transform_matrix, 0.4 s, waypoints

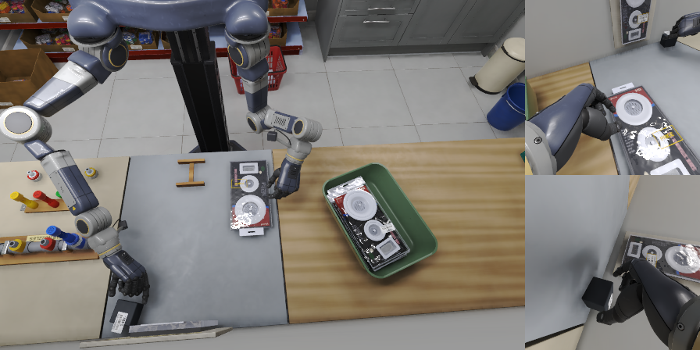R 729 -160 59, 79 -20 -58, 24 97 -1, 56, tips 15 -2 124, 15 95 125, 6 44 74, -10 40 66, -21 39 60. L 430 263 87, 0 -47 -88, -100 0 0, 9, tips 15 -30 124, 16 -64 125, 6 -44 74, -10 -40 66, -21 -39 59. Base. Camera 809 203 951, -45 4 -89, 5 100 2
right matrix: -0.564 0.245 0.788 0.729 0.136 0.970 -0.204 -0.160 -0.814 -0.007 -0.581 0.059; gripper: 0.056; thumb: 0.015 -0.002 0.124; index: 0.015 0.095 0.125; middle: 0.006 0.044 0.074; ring: -0.010 0.040 0.066; little: -0.021 0.039 0.060
left matrix: 0.000 -1.000 -0.001 0.430 -0.882 0.001 -0.471 0.263 0.471 0.001 -0.882 0.087; gripper: 0.009; thumb: 0.015 -0.030 0.124; index: 0.016 -0.064 0.125; middle: 0.006 -0.044 0.074; ring: -0.010 -0.040 0.066; little: -0.021 -0.039 0.059
base: 0.000 0.000 0.000

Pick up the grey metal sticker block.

right matrix: -0.557 0.244 0.794 0.767 0.143 0.970 -0.198 -0.167 -0.818 0.003 -0.575 0.044; index: 0.014 0.095 0.125
left matrix: 0.000 -1.000 -0.002 0.430 -0.882 0.001 -0.472 0.263 0.472 0.002 -0.882 0.086; gripper: 0.010; thumb: 0.015 -0.029 0.124; index: 0.016 -0.065 0.125; middle: 0.006 -0.043 0.075; little: -0.021 -0.039 0.060
